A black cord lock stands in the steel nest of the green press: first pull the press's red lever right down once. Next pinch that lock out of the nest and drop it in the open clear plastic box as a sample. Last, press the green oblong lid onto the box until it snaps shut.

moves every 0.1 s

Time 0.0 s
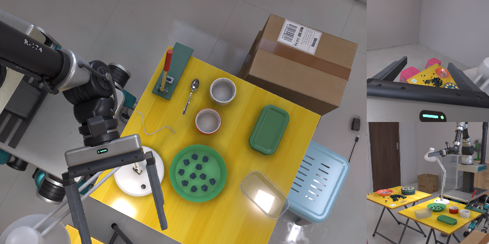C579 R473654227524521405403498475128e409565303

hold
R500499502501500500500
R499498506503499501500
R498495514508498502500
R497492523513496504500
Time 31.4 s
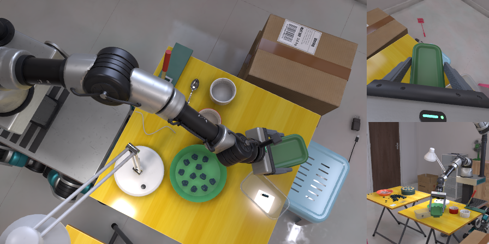C579 R579759275568573503512493401100e461665307

R497498469502523502500
R496498468502524502500
R495498468502525502500
R493497467502525502500
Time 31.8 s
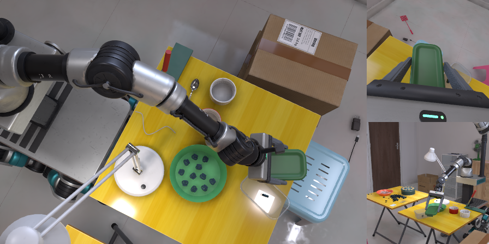C579 R578758265565575488486496401100e462667311

R492497468502525502500
R491498468503525502500
R490497469503525501500
R489498469503525502500
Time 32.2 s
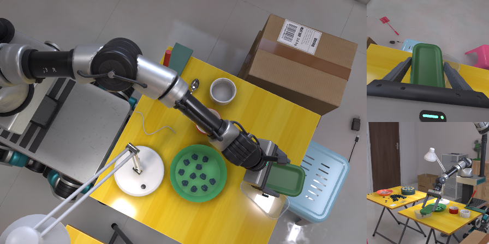C579 R575757255559577474461499408100e463672316

R488497469502525502500
R487498470502525502500
R486498472502525502500
R486499474502523501500
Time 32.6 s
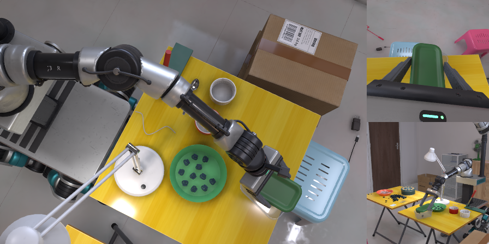C579 R571757246548579462438500422100e463679317

R488499476502521501500
R490500479502517501500
R492502483501514501500
R494507488501510501500
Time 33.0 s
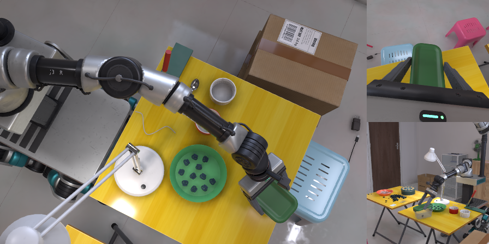C579 R567757239539580455424500435100e463684313

R496512493
R498515497
R499515499
R500511503
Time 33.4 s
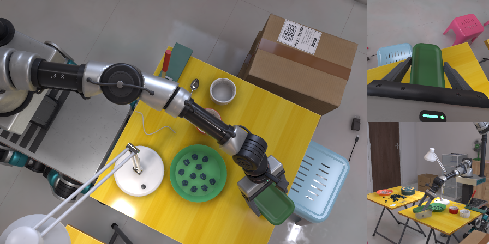C579 R567761238537581454422500438100e463688310

R500507506
R500504508499500501500
R500502507498500502500
R500503505495499504500
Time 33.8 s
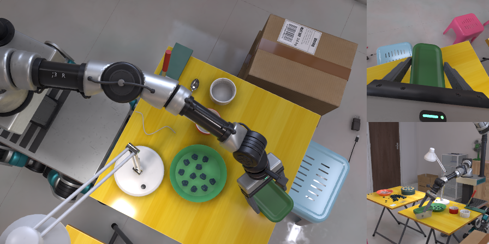C579 R567763240536580453422499438100e463689311

R501504504492499506500
R500506503491499505500
R500506502492500502500
R500505502493499498500
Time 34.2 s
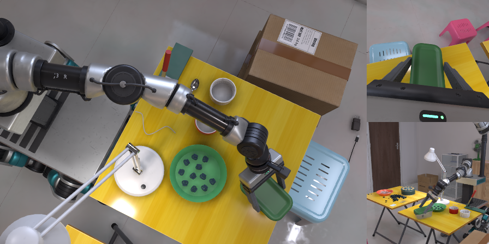C579 R567764241533577446423490438100e463693311

R499505501494500496500
R499505501495500496500
R499505501495500496500
R499505501
